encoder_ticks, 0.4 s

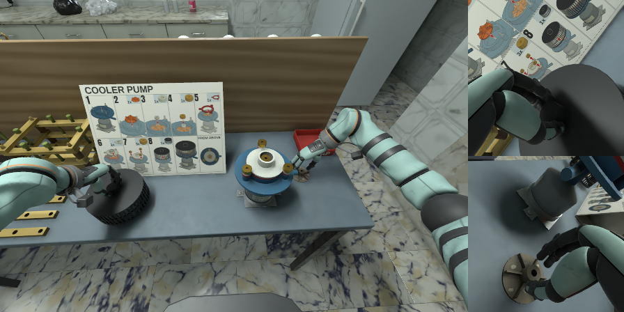R joints 50 48 -32 70 -116 102 70, 530 -257 36, 0 0 -100, -10 99 0, 29, tips 13 19 104, 20 60 105, 5 60 105. L joints 12 68 -8 126 73 -81 56, 440 323 91, 1 0 -100, -99 16 -1, 21, tips 13 -23 104, 21 -57 105, 4 -56 105. Torso joints 231. Base. Head -2 41. Camera 150 -3 552, 65 -3 -76, -4 -100 1
2616,2597,1687,2847,728,3206,2844,29,13,19,104,20,60,105,5,60,105,2189,2816,1959,3485,2876,1128,2685,21,13,-23,104,21,-57,105,4,-56,105,231,0,0,2048,2021,2515

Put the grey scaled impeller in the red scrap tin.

2609,2587,1683,2834,726,3191,2837,14,13,26,104,20,52,105,5,52,105,2443,2807,1825,3568,2989,900,2952,6,16,-54,90,18,-40,99,4,-40,98,230,0,0,2048,2022,2515
